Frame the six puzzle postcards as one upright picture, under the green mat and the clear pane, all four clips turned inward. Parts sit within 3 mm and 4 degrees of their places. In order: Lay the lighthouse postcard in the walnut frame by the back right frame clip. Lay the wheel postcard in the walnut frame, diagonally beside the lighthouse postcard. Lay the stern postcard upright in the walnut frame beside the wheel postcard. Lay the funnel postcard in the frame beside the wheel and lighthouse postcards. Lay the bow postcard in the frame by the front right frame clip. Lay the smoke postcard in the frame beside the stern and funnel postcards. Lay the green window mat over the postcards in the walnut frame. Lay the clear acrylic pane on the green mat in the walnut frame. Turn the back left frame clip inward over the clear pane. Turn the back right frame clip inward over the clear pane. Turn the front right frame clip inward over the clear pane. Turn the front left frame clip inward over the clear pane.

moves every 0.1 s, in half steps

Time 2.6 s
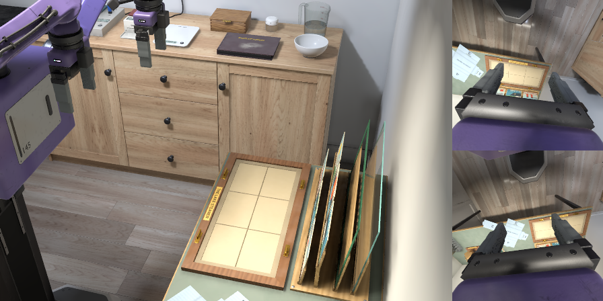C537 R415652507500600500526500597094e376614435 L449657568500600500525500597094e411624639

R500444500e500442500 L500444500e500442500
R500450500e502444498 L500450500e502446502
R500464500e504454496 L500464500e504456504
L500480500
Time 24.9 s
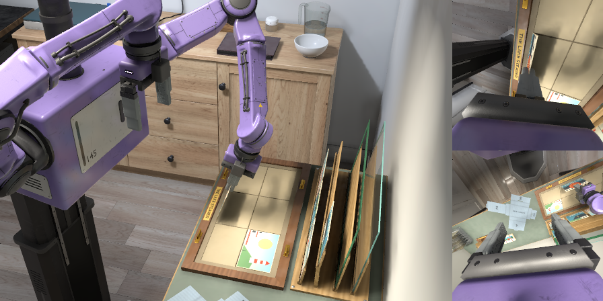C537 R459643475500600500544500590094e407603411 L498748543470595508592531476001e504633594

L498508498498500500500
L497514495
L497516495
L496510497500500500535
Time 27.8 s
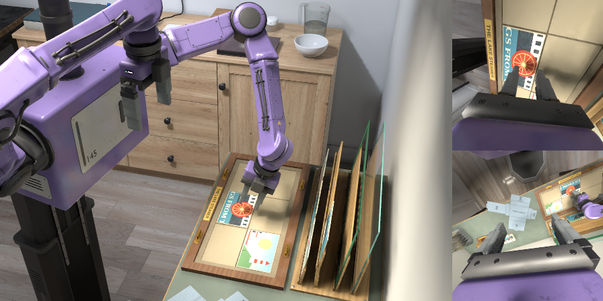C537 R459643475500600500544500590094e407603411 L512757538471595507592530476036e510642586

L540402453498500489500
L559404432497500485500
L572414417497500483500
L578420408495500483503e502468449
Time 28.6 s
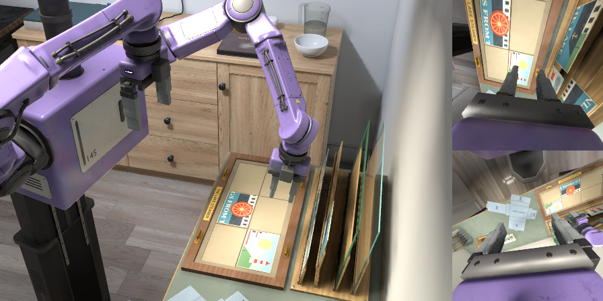C537 R459643475500600500544500590094e407603411 L533731514488599503596512475039e509630576

L583424403494500480500
L583428403496500481500
L584440401495500483500e504506421
L581458402
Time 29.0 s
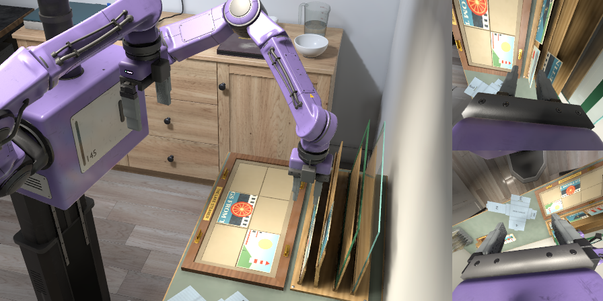C537 R459643475500600500544500590094e407603411 L546720498498600501597502475039e508628564

L570484416
L556510434
L537536459
L521554478
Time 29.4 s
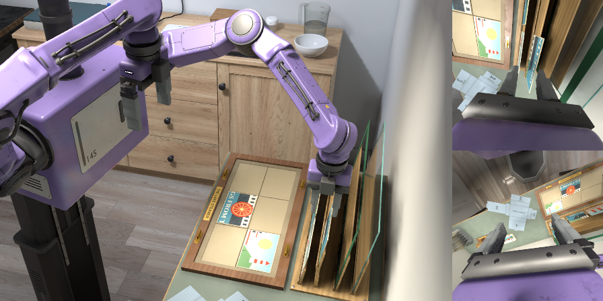C537 R459643475500600500544500590094e407603411 L555721488499600500597501475039e510634552

L508560491
L502556498
L500538500
hold
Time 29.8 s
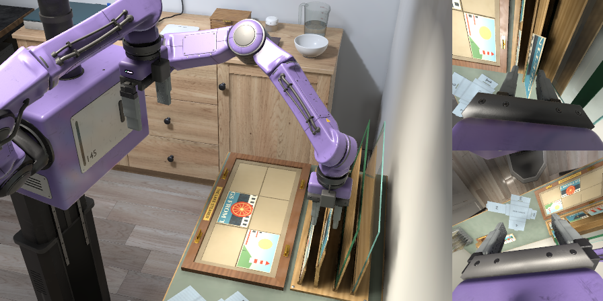C537 R459643475500600500544500590094e407603411 L556729487500600500597500475039e511639549

L500508500
L500502500500500498500
hold
hold
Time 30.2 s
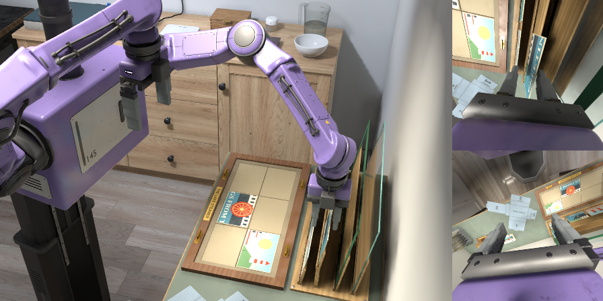C537 R459643475500600500544500590094e407603411 L556729487500600500597500475039e511639549

hold
L500502502500500500485
L502502502500500500461
hold
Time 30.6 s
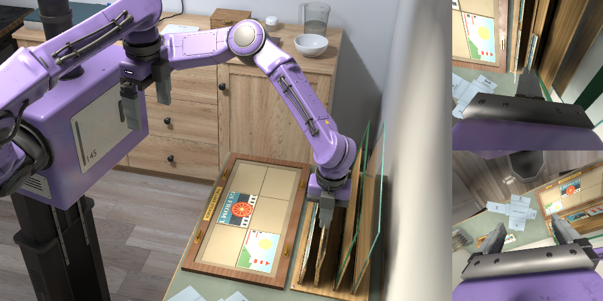C537 R459643475500600500544500590094e407603411 L556730487500600500597500475001e511639549

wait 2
L500498500
L500484500
L498464502
L493442507
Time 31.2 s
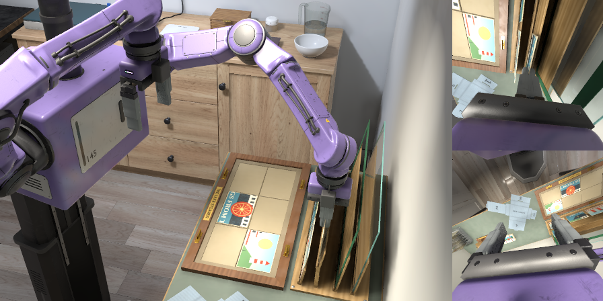C537 R459643475500600500544500590094e407603411 L556728488500600500597500475001e511638550

L482432517e492456537
L462442537
L443460560500498500500
L428482583500488500500
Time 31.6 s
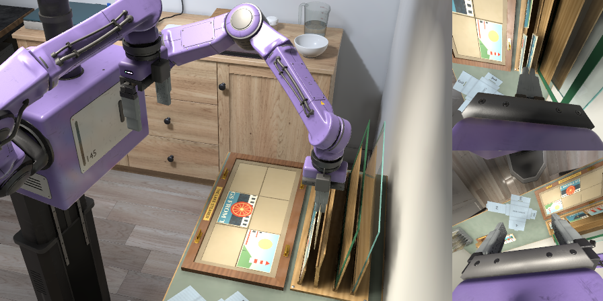C537 R459643475500600500544500590094e407603411 L551719492501600500597499475001e509631557

L421496598498474500500
L429508600498452500500e469448590
L444516595498430498500e469456573
L460522588496412497500
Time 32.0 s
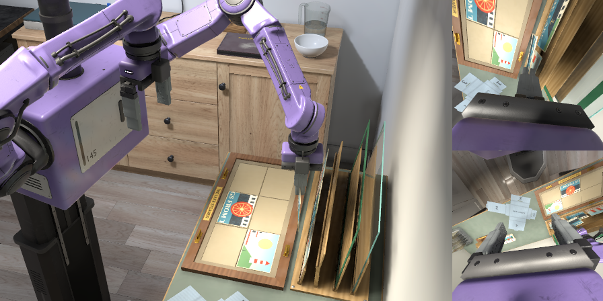C537 R459643475500600500544500590094e407603411 L541719507502600499600498495001e505622571

L470526586497400495500
L476528585495396497500
L476528585495394497500e465458521
L477526585493394496500e466460516
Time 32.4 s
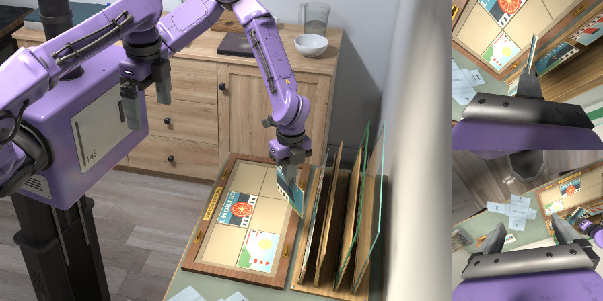C537 R459643475500600500544500590094e407603411 L536723520505600498588496547001e500615577

L477526585493392496500e464458507
L477526583491392496500e464458497
L479526583491392496500e466460489
L479526583489394496500
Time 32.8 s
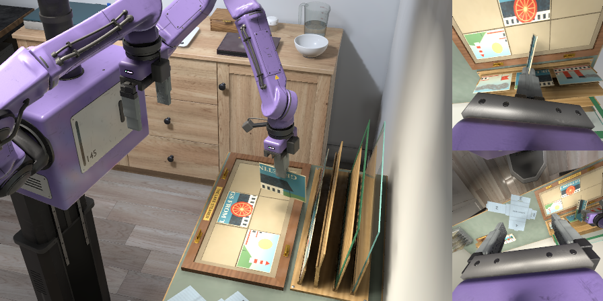C537 R459643475500600500544500590094e407603411 L533727533509600497547498588001e494609577

L479526583489394496500
L476528585486394497500
L477526585486394497500
L477526585484394497500
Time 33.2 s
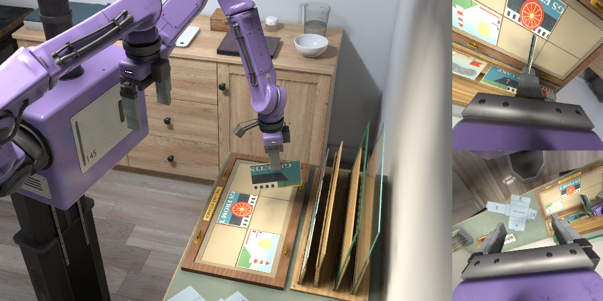C537 R459643475500600500544500590094e407603411 L529732546513599496492505600001e490604573

L479526583484394497500
L479526583484394499500
L479526583482396498500
L479526583482396498500
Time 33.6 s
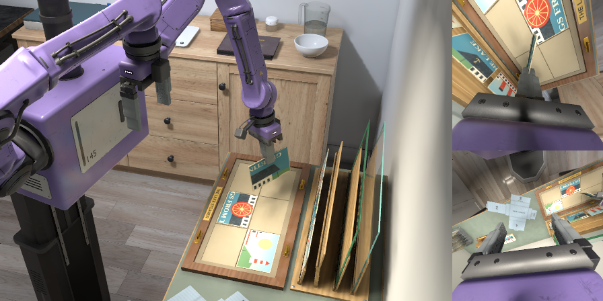C537 R459643475500600500544500590094e407603411 L526736559516599495439514578001e489603571

L479528581482400498500
L477534575484410499500
L477542563486426499500
L476548546490448500500
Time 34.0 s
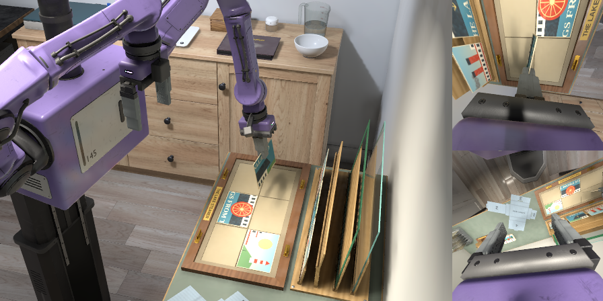C537 R459643475500600500544500590094e407603411 L523741571519598495409520537001e491606576

L478550528494470499500
L485538515
hold
L496508501500498500500
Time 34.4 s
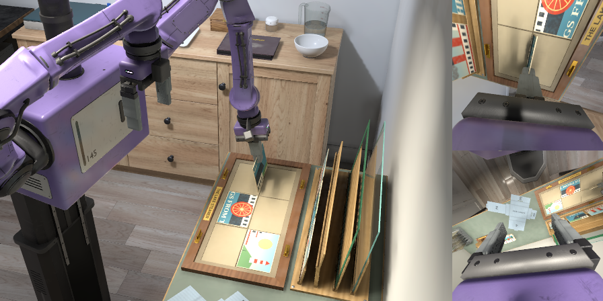C537 R459643475500600500544500590094e407603411 L520748575521598495405521524001e496611579

hold
hold
hold
L502506498500502500500
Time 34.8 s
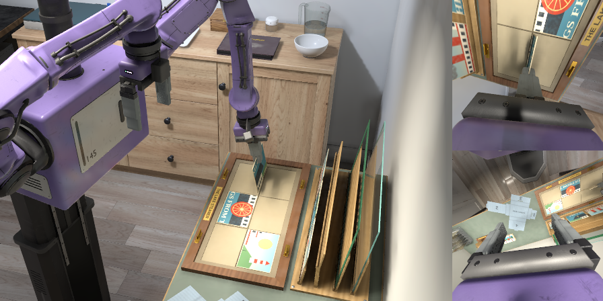C537 R459643475500600500544500590094e407603411 L520748575520598495405521524001e496611579

L502512498
L502512498
L502508498502500500535
hold
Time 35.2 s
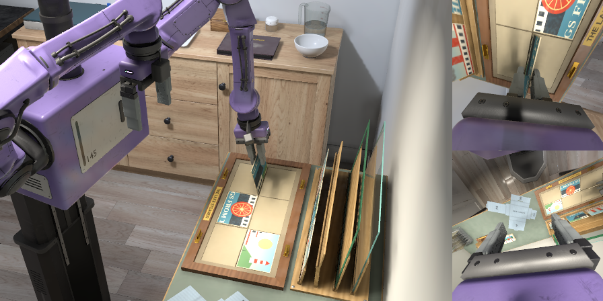C537 R459643475500600500544500590094e407603411 L520749575520598495405521524033e497612578

hold
hold
L498500500
L487506503e504504499
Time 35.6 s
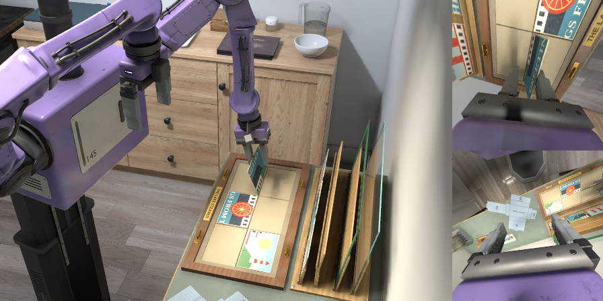C537 R459643475500600500544500590094e407603411 L520749575520598495405521524036e497613577

L474514507e509510498
L457528512e519524498
L444542515e529538498
L442554515e537554497
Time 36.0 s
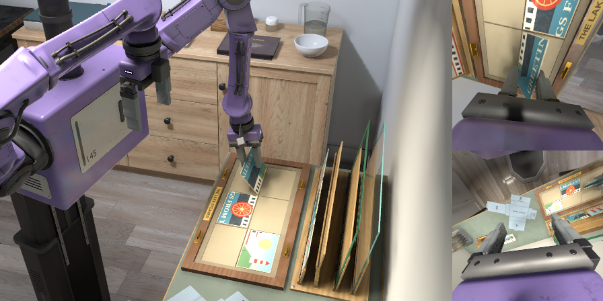C537 R459643475500600500544500590094e407603411 L514754576520598495405521524036e500615577

L450560514e541562498
L463556511e537562497
L474548507e531554500
L481532504e518536500
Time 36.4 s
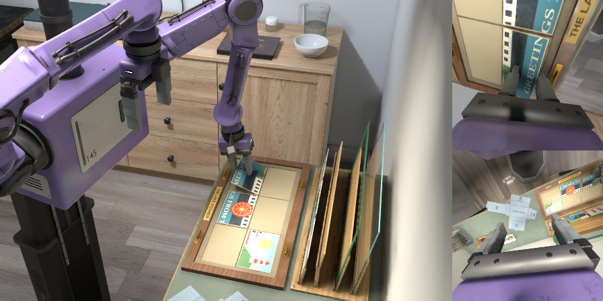C537 R459643475500600500544500590094e407603411 L508763578520598495405521525036e506625577

L483518503e510520502
L485506503e504508501
L487500503e502502502
Le500500502
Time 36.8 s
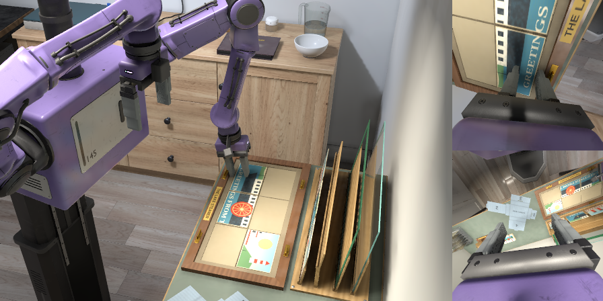C537 R459643475500600500544500590094e407603411 L506764578520598495405521524036e507627577

hold
hold
hold
hold
L509484498500502508500
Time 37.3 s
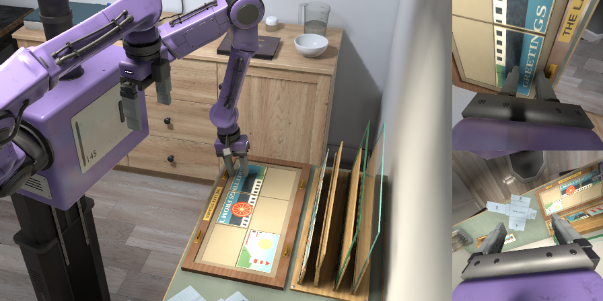C537 R459643475500600500544500590094e407603411 L505764578520598495405521524036e507627577

L518468493502504519500
L533446490507512528500
L543432488512526533500
L551436488511550527500
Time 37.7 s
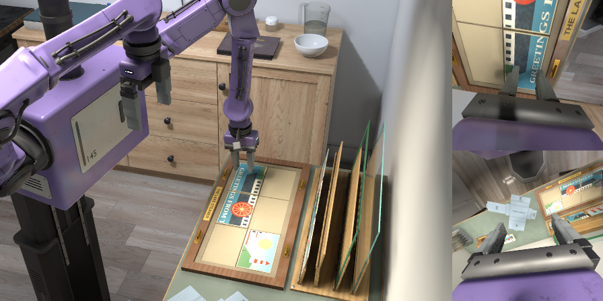C537 R459643475500600500544500590094e407603411 L510756577506600498406507533036e502619577

L555448489509574518500
L555464489504592509500
L557472491503602505500
L557476489502608500500e485502552
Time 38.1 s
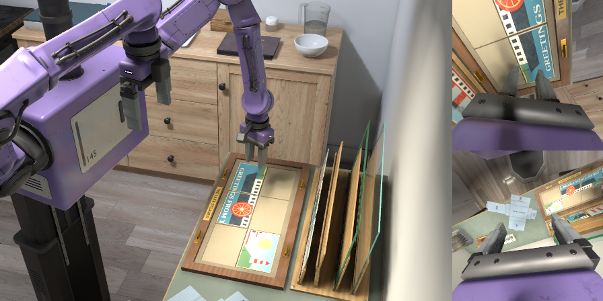C537 R459643475500600500544500590094e407603411 L519750575500600500431500573036e498614581

L555478489500608500500e485510562
L556478487500610498500e486516571
L555478489500608498500e486524571
L557478489500610498500e488530569
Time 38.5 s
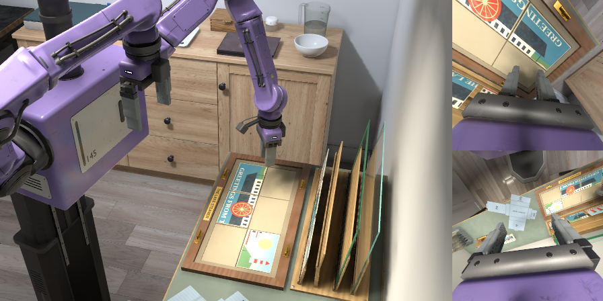C537 R459643475500600500544500590094e407603411 L527747573500600500484500599036e495616591

L557478489500608500500
L558478487500610500500
L558478487500610500500
L558478487500610500500e496548550
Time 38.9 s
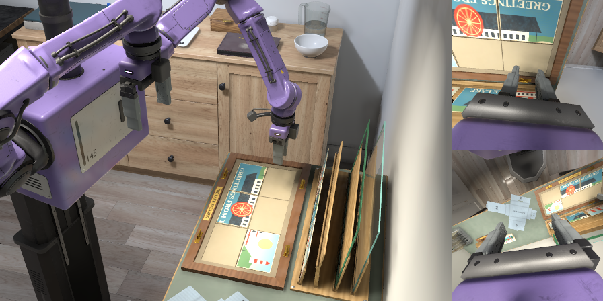C537 R459643475500600500544500590094e407603411 L536743572500600500542500591036e494622601

L555478489500610500500e497550546
L555480489498608500500e500552539
L555478489498610500500e504548529
L557478489498610500500e508546520
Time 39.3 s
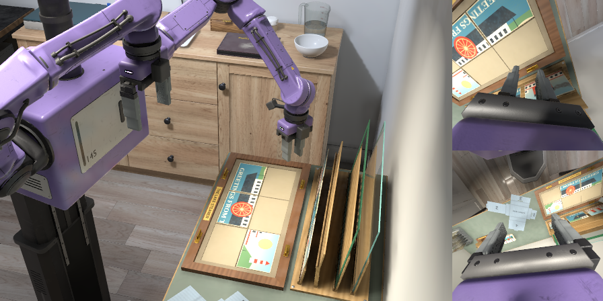C537 R459643475500600500544500590094e407603411 L545740570499600500585501552036e494629607

L556478487500610498500e512542513
L555480489500606498500
L553480488500600498500
L555482489500584500500
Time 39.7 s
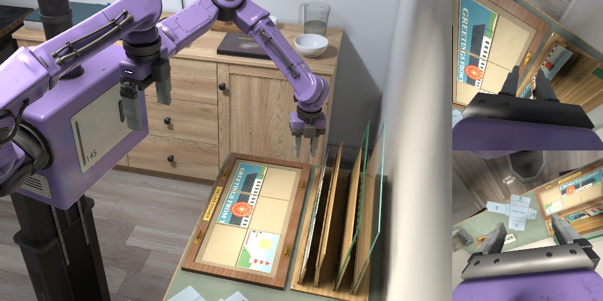C537 R459643475500600500544500590094e407603411 L554737568500600500600500498036e496635608

L560486488500566500500
L562496486500542500500
L560512488
L545532491
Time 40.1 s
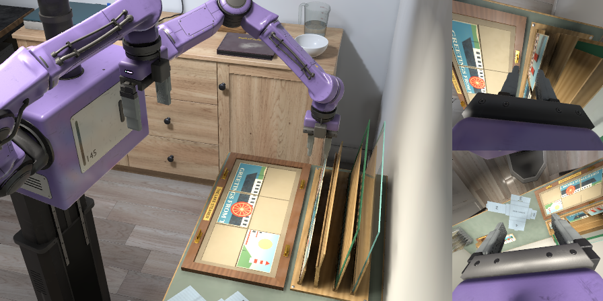C537 R459643475500600500544500590094e407603411 L563736566499600500597501474036e501638603

L526550495
L511558496498500498500
L502556498
L500540500
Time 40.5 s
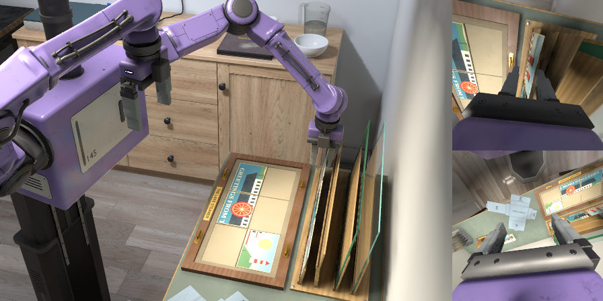C537 R459643475500600500544500590094e407603411 L565745565500600500597500474036e505642598

L500522500
hold
L500502500
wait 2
L500500502500498500486
